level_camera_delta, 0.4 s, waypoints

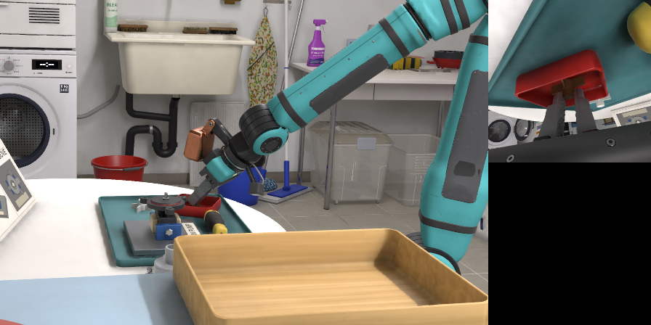R -82 468 1696, -61 75 27, -40 0 -92, 14. Camera 1217, 1 22 98, 100 -5 0

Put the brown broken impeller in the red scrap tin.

R502498499500500500515
